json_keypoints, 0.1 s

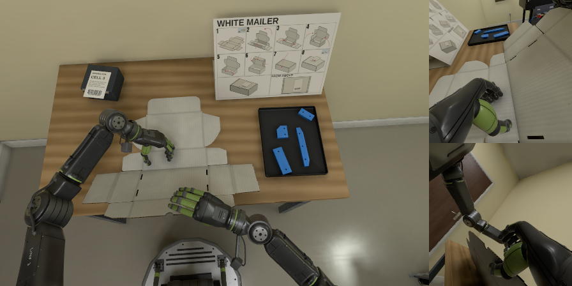R 312 -40 166, 33 80 -50, 19 46 87, 55, tips 16 11 124, 21 81 126, 4 82 125, -12 83 122, -28 84 109. L 501 47 31, -43 3 -90, -26 95 15, 55, tips 15 -12 124, 21 -82 125, 4 -82 125, -12 -81 121, -27 -84 109. Base. Camera 207 -127 938, 35 -3 -93, -7 -100 0
{"right": {"points": [272.0, -136.0, 226.0, 304.9, -57.7, 133.3, 319.2, -22.7, 198.6], "thumb": [15.9, 11.4, 124.0], "index": [21.0, 81.4, 125.6], "middle": [4.1, 82.2, 125.2], "ring": [-12.4, 82.6, 121.7], "little": [-27.5, 84.3, 109.4]}, "left": {"points": [552.6, 43.9, 139.7, 491.2, 82.8, 37.1, 510.7, 11.6, 25.7], "thumb": [14.7, -12.0, 124.2], "index": [20.9, -81.7, 125.5], "middle": [4.1, -81.8, 125.4], "ring": [-12.4, -80.7, 121.3], "little": [-27.4, -84.4, 109.3]}, "base": [0.0, 0.0, 0.000]}

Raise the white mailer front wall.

{"right": {"points": [308.5, -134.2, 259.8, 339.0, -57.6, 164.9, 353.3, -20.9, 228.9], "thumb": [13.9, 12.1, 123.5], "index": [20.9, 81.6, 125.6], "middle": [4.1, 81.7, 124.9], "little": [-27.4, 84.6, 109.6]}, "left": {"points": [553.3, 43.3, 130.9, 490.0, 83.8, 30.2, 509.2, 12.7, 17.2], "index": [21.0, -81.9, 125.5], "middle": [4.1, -81.6, 125.4], "ring": [-15.4, -94.7, 122.3]}, "base": [0.1, -0.1, 0.000]}
